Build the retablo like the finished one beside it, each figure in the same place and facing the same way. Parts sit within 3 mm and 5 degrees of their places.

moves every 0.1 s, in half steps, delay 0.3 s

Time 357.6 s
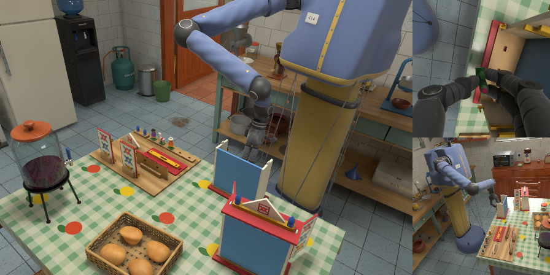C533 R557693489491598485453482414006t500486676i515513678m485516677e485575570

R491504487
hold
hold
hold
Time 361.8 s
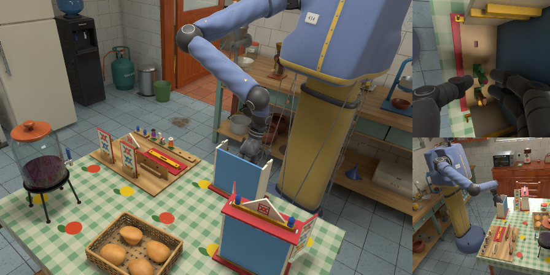C533 R551694481482596478437472428025t500476676i515523678m485523678e487577568

R507486617500488494500e458498615
R479490614500494492500e451490642
R461492606501498490500e453472651
R451494595501500490500t500499500e460468657
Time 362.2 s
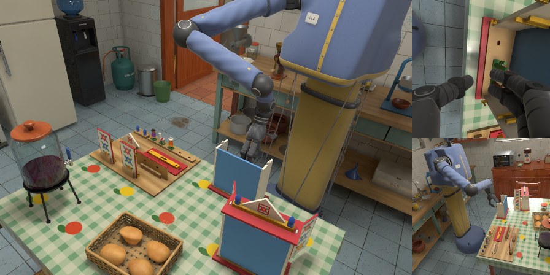C533 R559689501487596475448471420028t500474676i515524678m485524678e480576582

R444494583499500489500e472470666
R432494571499500489500
R420494562499500489500
R404494554499500489500
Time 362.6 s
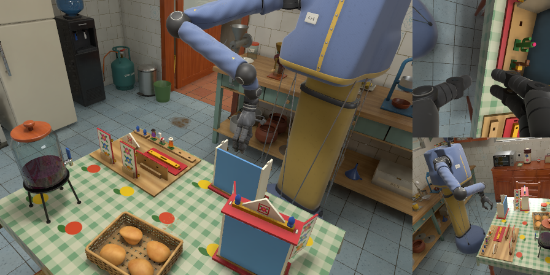C533 R549688522493596474447474419032t500472676i515526678m485527678e472570614

R392494545499500489500e508462640
R384494541499500489500e510456622
R383494538499500489500e514462607
R381494538498502491500e517470595
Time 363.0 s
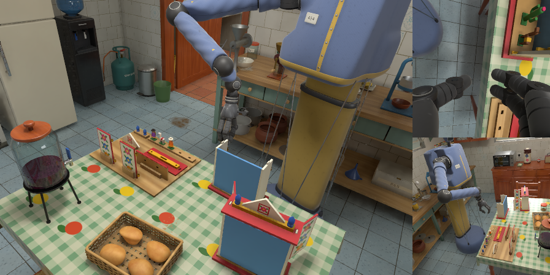C533 R533687534500596473445477419032t500472676i515526678m485527678e470566639

R381494538498502491500e517474579
R383494538498500491500e515474564
R383494538498500491500e512478549
R383494538498500491500e510480540
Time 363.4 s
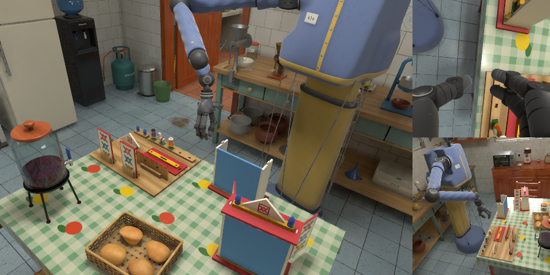C533 R504686543508596472443481420032t500472676i515526678m485527678e473556665

R381494538499500489500
R385494539499500489500
R387498537498500491500
R406514530500500494500e497502489
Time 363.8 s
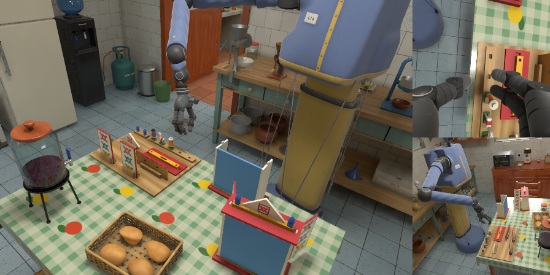C533 R479685551515594470442484420032t500472676i515526678m485527678e475552673

R435528521e493508478
R466530510500500500500e496516483
R491526504e497514487
R504514501
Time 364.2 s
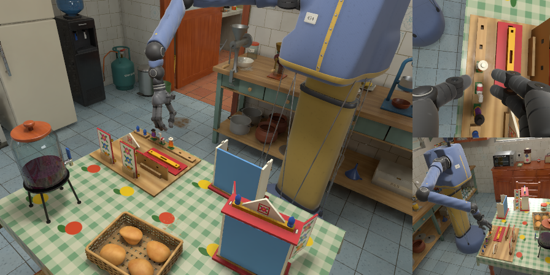C533 R457687557522593469441488420032t500472676i515526678m485527678e475552672

hold
hold
hold
hold
